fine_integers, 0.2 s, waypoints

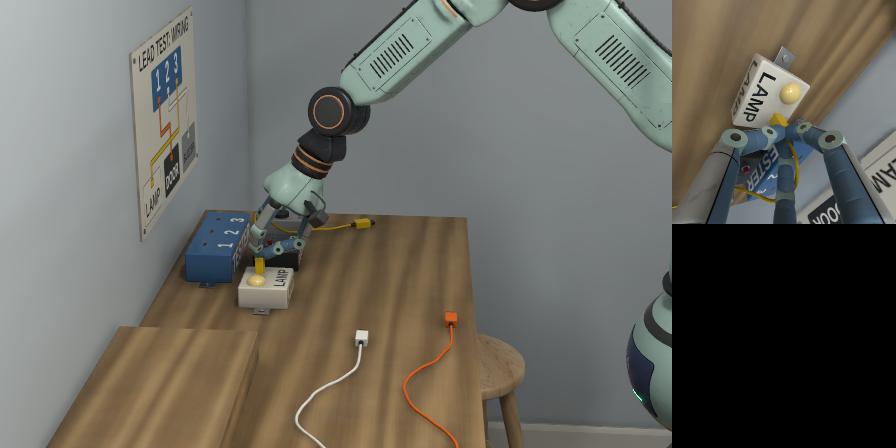R 614 -81 924, 47 0 -88, 88 0 47, 2, tips 0 -6 143, 6 5 144, -9 8 145. Base. Camera 384 1512 1557, 7 -94 -34, -100 -7 0
61375,-8094,92372,19509,19525,4868,153,0,-649,14337,589,532,14447,-894,779,14548,0,0,0

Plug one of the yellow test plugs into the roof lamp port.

61602,-8079,92272,19573,19569,4830,0,0,143,13935,-609,-374,13546,506,-327,13545,4,-6,-1
